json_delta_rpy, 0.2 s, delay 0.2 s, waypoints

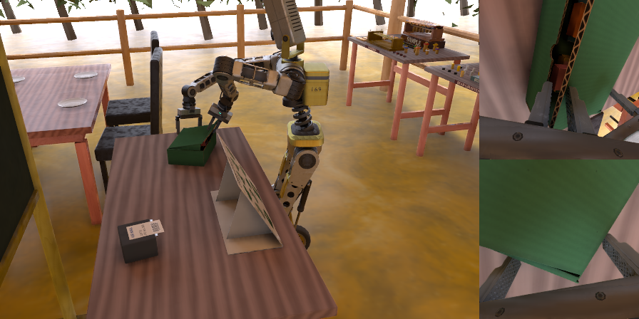R 560 -54 71, 5 16 -99, 82 56 13, 110. L 427 32 120, 48 -4 -88, 87 -7 48, 20. Base. Camera 160 1927 906, 6 -89 -45, -100 -6 -2

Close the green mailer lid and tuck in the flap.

{"right": {"position": {"x": -3.6, "y": 2.5, "z": -1.4}, "rotation": {"roll": -0.2, "pitch": 0.3, "yaw": 1.2}}, "left": {"position": {"x": -10.0, "y": 2.4, "z": -26.5}, "rotation": {"roll": 0.5, "pitch": 3.8, "yaw": 0.5}}, "base": {"forward": -0.5, "left": -0.1, "turn_left": 0.0}}
